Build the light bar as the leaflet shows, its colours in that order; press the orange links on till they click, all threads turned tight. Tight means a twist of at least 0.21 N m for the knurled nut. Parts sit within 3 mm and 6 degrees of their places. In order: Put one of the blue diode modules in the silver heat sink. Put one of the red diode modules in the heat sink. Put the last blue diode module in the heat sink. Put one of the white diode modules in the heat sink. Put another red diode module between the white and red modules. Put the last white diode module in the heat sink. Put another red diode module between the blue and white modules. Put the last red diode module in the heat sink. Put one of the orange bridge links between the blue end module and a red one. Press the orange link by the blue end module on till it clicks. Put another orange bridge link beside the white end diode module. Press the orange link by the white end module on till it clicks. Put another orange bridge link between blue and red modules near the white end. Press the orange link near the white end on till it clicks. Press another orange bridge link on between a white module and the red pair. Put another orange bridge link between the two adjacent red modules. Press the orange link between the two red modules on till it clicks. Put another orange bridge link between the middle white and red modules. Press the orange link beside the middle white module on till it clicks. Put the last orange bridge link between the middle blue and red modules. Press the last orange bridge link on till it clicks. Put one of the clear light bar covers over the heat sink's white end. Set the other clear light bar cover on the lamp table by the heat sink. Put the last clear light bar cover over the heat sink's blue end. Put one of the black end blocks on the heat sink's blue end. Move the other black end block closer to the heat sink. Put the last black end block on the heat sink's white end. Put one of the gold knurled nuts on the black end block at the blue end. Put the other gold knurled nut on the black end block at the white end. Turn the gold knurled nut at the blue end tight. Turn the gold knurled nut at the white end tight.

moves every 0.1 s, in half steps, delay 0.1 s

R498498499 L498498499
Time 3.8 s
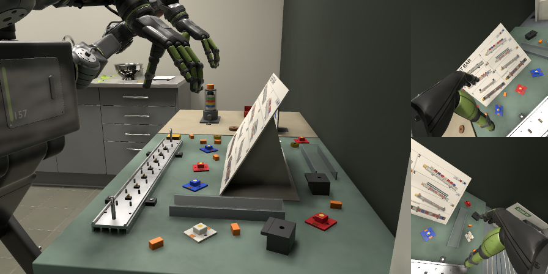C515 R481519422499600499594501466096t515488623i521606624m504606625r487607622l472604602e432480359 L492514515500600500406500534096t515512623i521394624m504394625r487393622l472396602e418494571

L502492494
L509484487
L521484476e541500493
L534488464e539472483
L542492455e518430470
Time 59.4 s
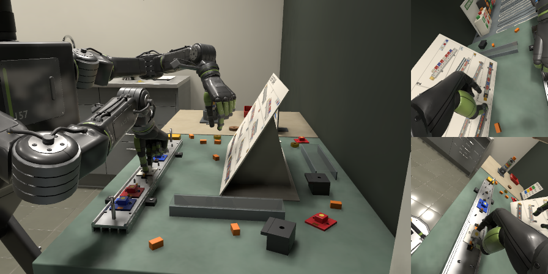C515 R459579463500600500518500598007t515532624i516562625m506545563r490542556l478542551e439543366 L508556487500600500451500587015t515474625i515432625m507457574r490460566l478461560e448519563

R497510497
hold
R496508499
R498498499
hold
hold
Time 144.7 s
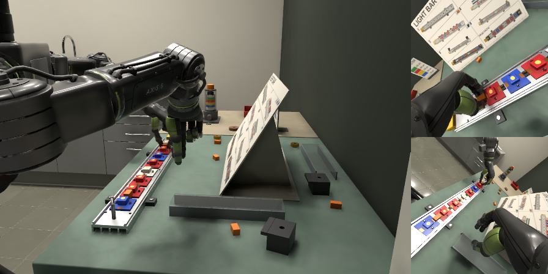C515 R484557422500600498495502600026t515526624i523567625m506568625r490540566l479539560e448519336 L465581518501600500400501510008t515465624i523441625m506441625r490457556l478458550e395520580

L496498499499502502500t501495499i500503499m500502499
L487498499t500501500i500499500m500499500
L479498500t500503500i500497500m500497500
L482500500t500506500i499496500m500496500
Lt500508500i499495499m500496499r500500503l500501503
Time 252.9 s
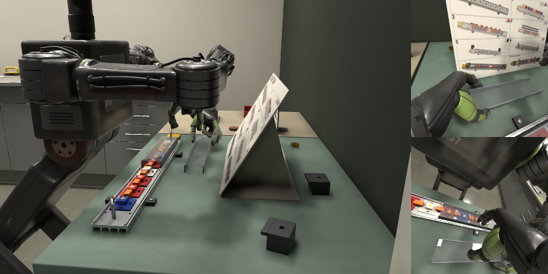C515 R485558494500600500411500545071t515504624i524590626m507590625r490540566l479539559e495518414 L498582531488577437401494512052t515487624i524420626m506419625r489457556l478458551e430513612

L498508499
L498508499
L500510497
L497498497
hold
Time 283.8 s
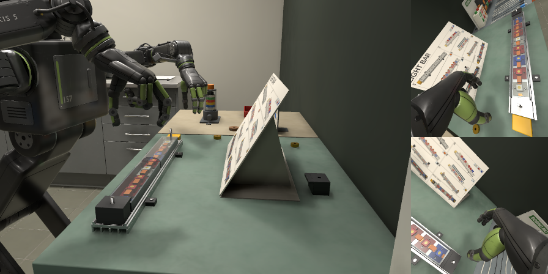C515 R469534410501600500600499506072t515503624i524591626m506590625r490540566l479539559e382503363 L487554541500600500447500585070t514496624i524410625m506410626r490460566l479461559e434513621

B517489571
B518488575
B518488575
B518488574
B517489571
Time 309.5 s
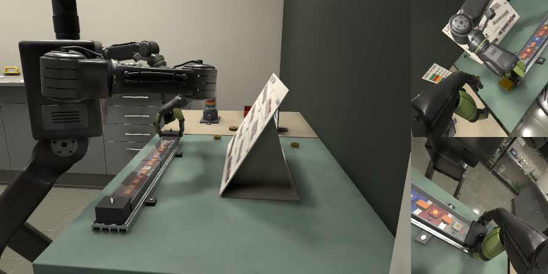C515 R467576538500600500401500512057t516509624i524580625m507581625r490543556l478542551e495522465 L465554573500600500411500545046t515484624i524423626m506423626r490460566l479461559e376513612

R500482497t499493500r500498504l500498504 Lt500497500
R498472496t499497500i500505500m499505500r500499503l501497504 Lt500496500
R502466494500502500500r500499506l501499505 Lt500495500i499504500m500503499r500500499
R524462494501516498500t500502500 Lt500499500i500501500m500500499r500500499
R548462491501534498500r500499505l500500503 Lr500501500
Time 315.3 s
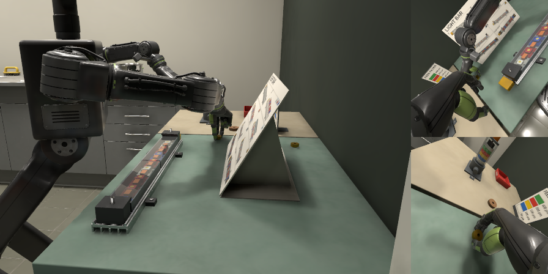C515 R510585562500600500535500594021t515528624i523563625m507565625r490540560l479539554e495530463 L466554573500600500411500545039t515481625i524426626m506426625r490460567l479461560e376513612

hold
hold
Rr499501499l500501499
hold
R498490496
R498476496r500502499l500501499
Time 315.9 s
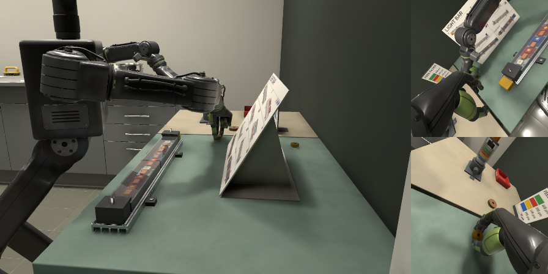C515 R510585562500600500535500594021t515528624i523563625m507565625r490541557l478541552e495530463 L466554573500600500411500545039t515481625i524426626m506426625r490460567l479461560e376513612

R498450496500494500500
R497422492499484502500
R494404479500478500500
R492398464500472500500t501515496m499492497e518448468
R491406444500470500500t501517496i499492498m499491497e522446453
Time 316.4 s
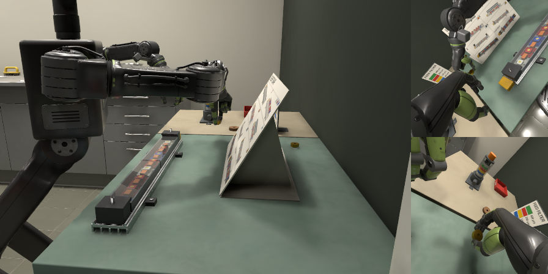C515 R509567559500600500522500597021t515528624i523563625m507565625r490543556l478542551e498523460 L466554573500600500411500545039t515481625i524426626m506426625r490460567l479461560e376513612

R488420426500468500500t501519494i499491497m499490496
R484436412499464502500t501520494m500489496
R484454403499462502500
R482474399499462502500
R480486395499462502500e507512419
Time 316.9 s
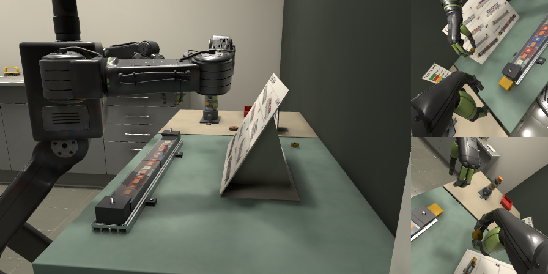C515 R506550539501600500493500600020t515528624i524563625m506565625r490543556l478542551e503515441 L466554572500600500411500545039t515481625i524426626m506426625r490460567l479461560e376514612

R480492392499460502500e502516419
R480496392499460502500e498516424
R480500392497460503500e494518428
R480502392497460503500e490520433
R480500392499460502500e485514429
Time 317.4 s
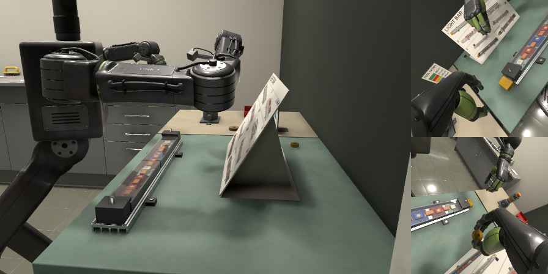C515 R500547508501600500454500589020t515528624i524563625m506565625r490543556l478542551e503519419 L466554572500600500411500545039t515481625i524426626m506426625r490460567l479461560e376514612

R480500392499460502500e481512428
R480502392499462502500e479512433
R480500392499464502500e476508436
R480502389497464503500e471500432
R480500389499466502500e465494427
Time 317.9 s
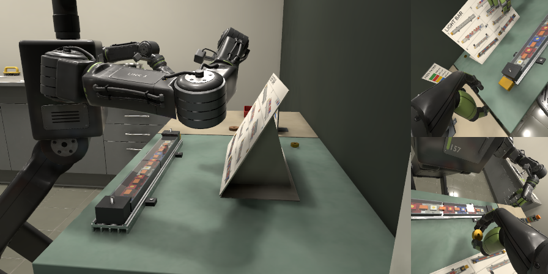C515 R495547479501600501425500566020t515528624i524563625m506565625r490543556l478542551e497522399 L466554573500600500411500545039t515481625i524426626m506426625r490460567l479461560e376513612

R480500389499470502500e460500428
R480504395499474502500e457504433
R485510417499480502500e464502450
R491516447496488502500
R495514475497494500500
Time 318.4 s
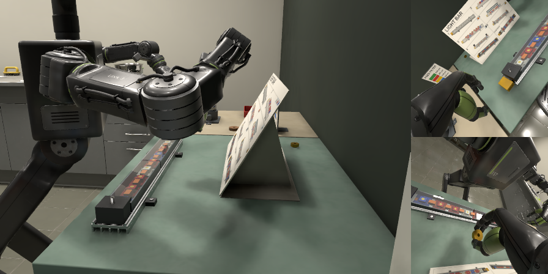C515 R490549453501600501412500547020t515528624i524563625m506565625r490543556l478542551e487522381 L465554572500600500411500545039t515481625i524426626m506426625r490460567l479461560e376513612

R498508490
hold
R500500500499500502500
hold
R498498499
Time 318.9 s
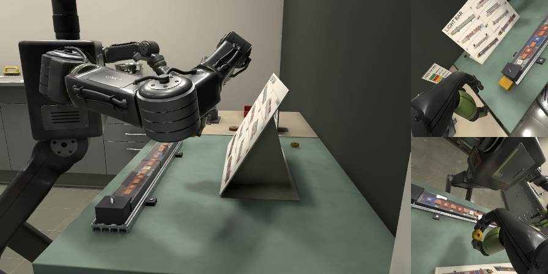C515 R490551451500600500411500545020t515528624i524563625m506565625r490543556l478542551e485523379 L465554572500600500411500545039t515481625i524426626m506426625r490460567l479461560e376513612

B500500497
B500500489
B500500476
B500500464
B501500453
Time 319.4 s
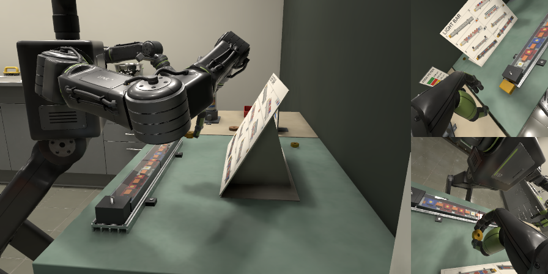C515 R489551447500600500413500550020t515528624i524563625m506565625r490543556l478542551e482523376 L470554569500600500413500550039t515481625i524426626m506426625r490460567l479461560e381513613

B501500443
B501500436
B501500431
B501500427
B500500425
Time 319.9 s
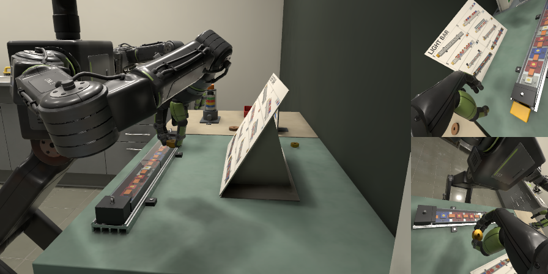C515 R479551427500600500427500569020t515528624i524563625m506565625r490543556l478542551e457523361 L490554551500600500428500569039t515481625i524426626m506426625r490460567l479461560e411513615

B500500425
B501500428
B501500434
B501500441
B500500449
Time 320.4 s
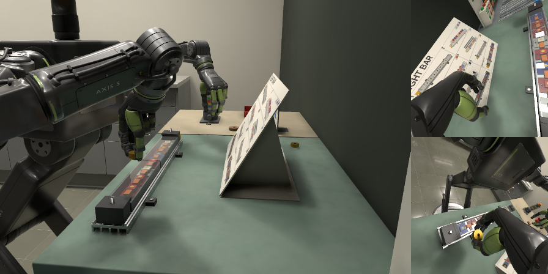C515 R462551409500600500449500586020t515528624i524563625m506565625r490543556l478542551e422523351 L506554524500600500449500586039t515481625i524426626m506426625r490460567l479461560e448513607

B500500459
B500500470
B500500482
hold
hold
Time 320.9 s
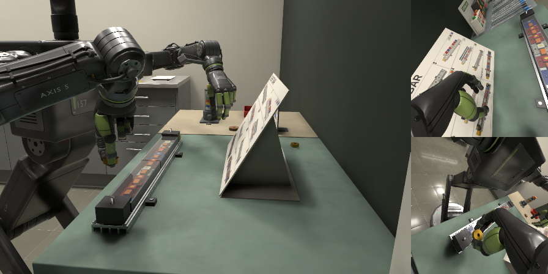C515 R453551402500600500459500591020t515528624i524563625m506565625r490543556l478542551e403523350 L510554512500600500460500591039t515481625i524426626m506426625r490460567l479461560e466513599

R496508499 B500500500
R493522496
R493548496500502500500
R496568499
R498560499
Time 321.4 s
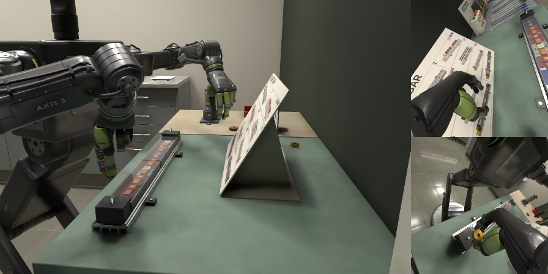C515 R452556402500600500460500592020t515528624i524563625m506565625r490543556l478542551e401525349 L510554512500600500460500592039t515481625i524426626m506426625r490460567l479461560e466513599

R498536499
R497514500
R499502502
hold
hold
R498498499
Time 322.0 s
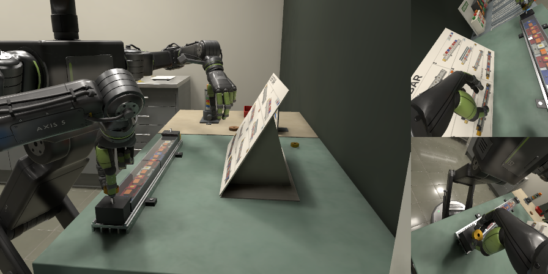C515 R452566402500600500460500592020t515528624i524563625m506565625r490543556l478542551e399529350 L510554512500600500460500592039t515481625i524426626m506426625r490460567l479461560e466513599

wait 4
R499500502
R497500503
R496500505
R497502503
hold
R498502499
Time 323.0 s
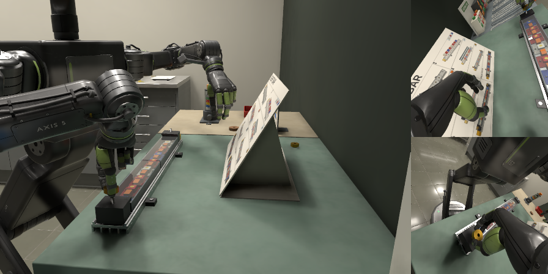C515 R452566403500600500460500592020t515528624i524563625m506565625r490543556l478542551e399529350 L510554512500600500460500592039t515481625i524426626m506426625r490460567l479461560e466513599

R498504499
R498504499
R500502500
R500502500
R497502500
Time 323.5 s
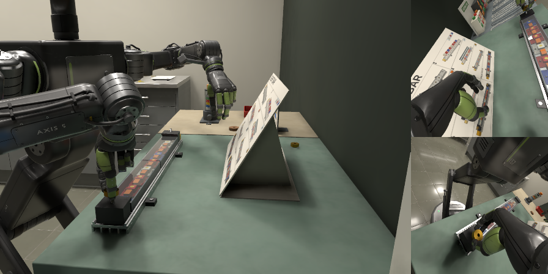C515 R452568402500600500460500592020t515528624i524563625m506565625r490543556l478542551e399530350 L510554512500600500460500592039t515481625i524426626m506426625r490460567l479461560e466513599

R497502500
R498504499
R498508499t501516495i499494498
R498510499t501513497i499496499m499491497
R498510499
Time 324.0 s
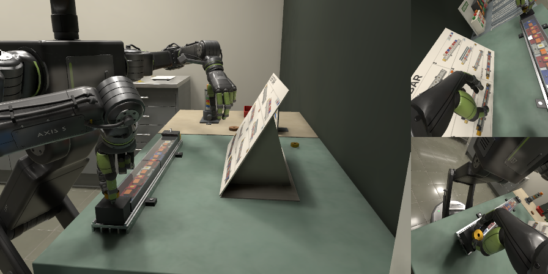C515 R452569403500600500460500592020t515528624i524563625m506565625r490543556l478542551e399530350 L510554512500600500460500592039t515481625i524426626m506426625r490460567l479461560e466513599

R498508499m500491496
R498504499t501515496i499494498m500490496
Rt501518495i499493498m500490496
R498498499t501520494i499492498m500489496
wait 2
R498500499
hold
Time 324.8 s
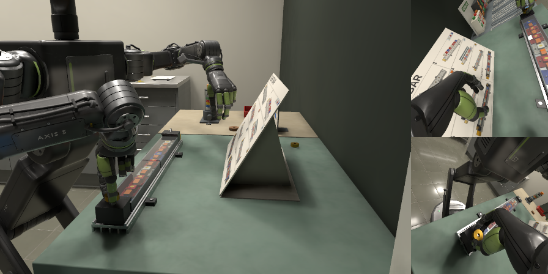C515 R452570403500600500460500592020t515528624i524563625m506565625r490543556l478542551e399531350 L510554512500600500460500592039t515481625i524426626m506426625r490460567l479461560e466513599

hold
L504500511500502500500
Rt501517495i499493498m499490496 L511502530500504503500
Rt501519493i499492497m499489495 L521504558502508504500
L530508582502512504500
Rt500513496i499496498m500492497 L539510595500514506500
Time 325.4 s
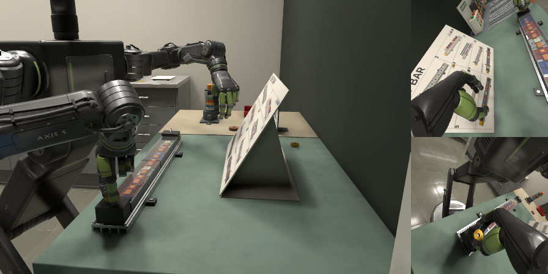C515 R452570403500600500460500592020t515528624i524563625m506565625r490543556l478542551e399531350 L513554519498600500463499593039t515481625i524426626m506426625r490460567l479461560e462513601

Ri499496499 L545510600500514506500
L551510600500514503500
L556510594500512500500
L569514579501508498500
L584520562501506496500
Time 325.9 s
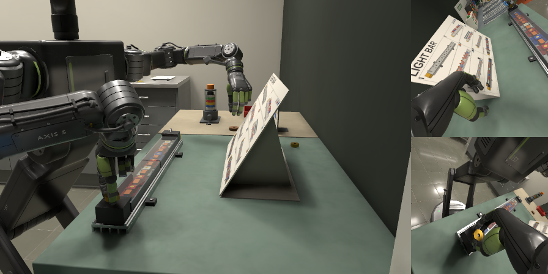C515 R452570403500600500460500592021t515528624i524563625m506565624r490543556l478542551e399531350 L526558546495600500474499597039t515481625i524426626m506426625r490460567l479461560e458512602

L597528532501506496500
L602534502
L602536478501502496500
L600534462501504496500
Rt500515496i499495498 L599534451500504497500e596514427
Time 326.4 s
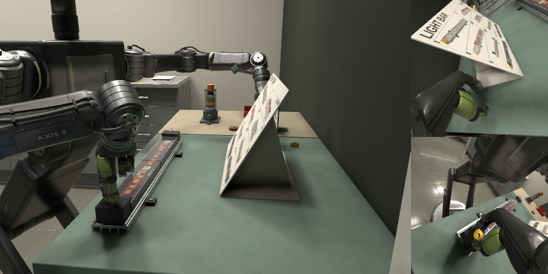C515 R452570403500600500460500592021t515528624i524563625m506565624r490543556l478542551e399531350 L554567553498600500479499598039t515481625i524426626m506426625r490460567l479461560e479516592

Rt500514497 L596534445500504497500
Rt500515496 L590530443501504496500
Rt501517495i499494498m500491496 L579532447501504496500
Rt501519494i499492498m500489496 L550526464
L517522483
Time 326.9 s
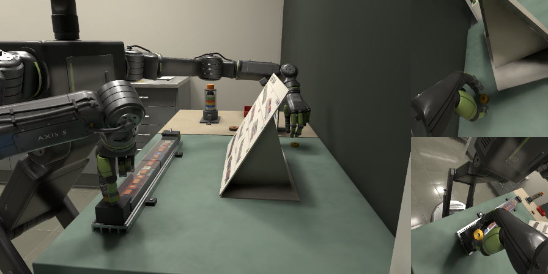C515 R452570403500600500460500592020t515529624i524563625m506565624r490543556l478542551e399531350 L579577540499600500483500599039t515481625i524426626m506426625r490460567l479461560e504521568

L501512496
hold
Rt500516495i499493498m500490496
Rt500513497i499495499m500492498 L500496497500500500500
hold
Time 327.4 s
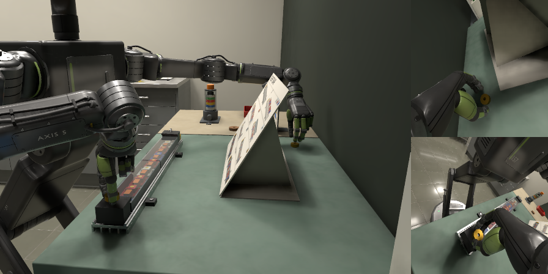C515 R452570403500600500460500592020t515529624i524563625m506565625r490543556l478542551e399531350 L580580539500600500483500599039t515481625i524426626m506426625r490460567l479461560e506523563

Rm499492497
Rt500515496i499494498m499490497
Rt500517495i499493498m500489496
Rt501520493i499492497 L497496500
L499496502
Rt500516495i499494498m499490496
Rt500513497i499495499m499492497
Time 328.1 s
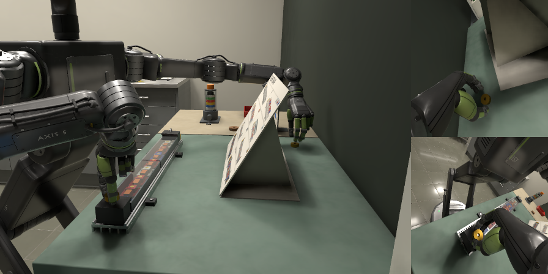C515 R452570403500600500460500592020t515529624i524563625m506565625r490543556l478542551e399531350 L580579539500600500483500599039t515481625i524426626m506426625r490460567l479461560e506523563

Rt500514496m500491496
Rt500516495i498493498m500490496
Rt501520494i498492498m500489496 L497498497
Rt500513496i499495498m500492497 L498502496
Rt500515496i499494498m500491497 L498510496
Rt500513496i499495498m500492497 L498516496
L497520497
